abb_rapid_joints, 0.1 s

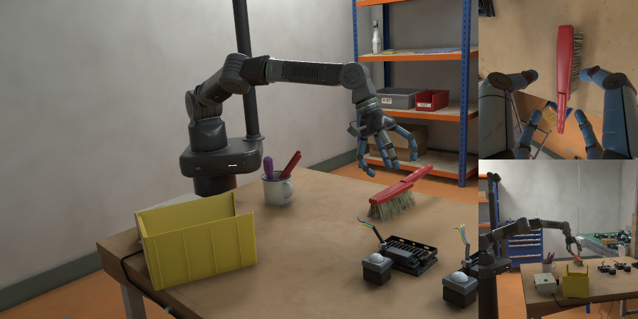R joints -27 65 57 52 119 -60 72, 512 569 118, 30 30 -91, -95 5 -30, 92, tips 0 -53 146, 55 0 146, 0 54 146, -55 0 146. Camera 1679 313 500, -95 -12 -28, -9 99 -11
MoveAbsJ [-26.9,64.8,56.6,52.0,119.1,-59.8,72.1], vmax, fine, tool0;
g_MoveTo 91.6;
Set_thumb [0.0,-53.4,146.3];
Set_index [54.8,-0.1,146.3];
Set_middle [0.0,54.2,146.4];
Set_ring [-54.5,0.1,146.3];

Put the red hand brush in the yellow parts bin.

MoveAbsJ [-27.7,67.8,55.4,51.0,118.0,-57.4,72.3], vmax, fine, tool0;
g_MoveTo 83.7;
Set_thumb [0.0,-48.5,146.3];
Set_index [49.9,-0.1,146.3];
Set_middle [0.0,49.3,146.4];
Set_ring [-49.6,0.1,146.3];
